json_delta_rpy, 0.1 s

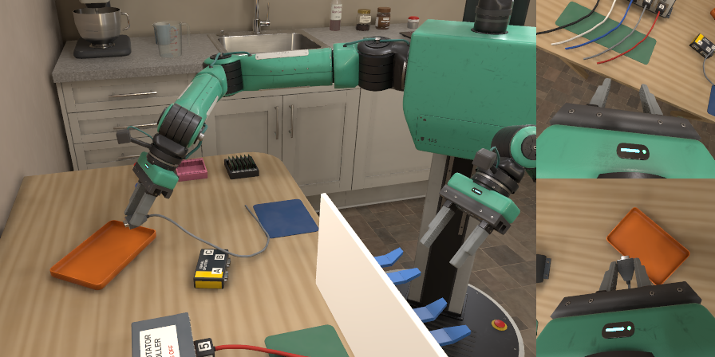R 677 -577 119, 46 -32 -83, -56 -83 0, 30. L 608 14 175, 55 -39 -74, -57 -82 0, 54. Camera 1323 38 653, -80 -38 -47, -43 90 0

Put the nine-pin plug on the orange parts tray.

{"right": {"position": {"x": 3.3, "y": -19.5, "z": -12.0}, "grip": 0.18}, "left": {"position": {"x": 0.4, "y": -0.4, "z": -0.5}}}
